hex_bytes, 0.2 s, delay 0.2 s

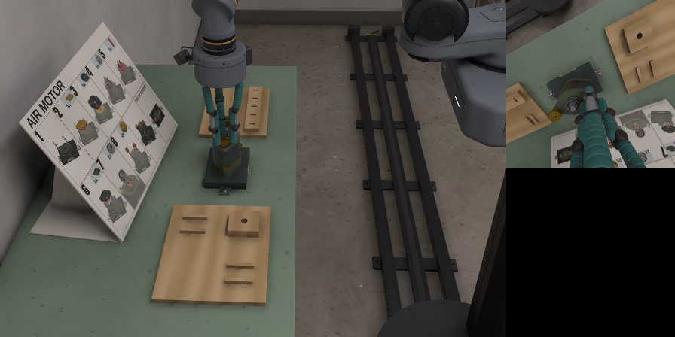R -73 764 1146, 0 100 0, 23 0 -97, 22. Base. Camera 874, -1 60 80, 100 2 0

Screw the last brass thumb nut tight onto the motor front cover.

8008008008018082E2B56800800800
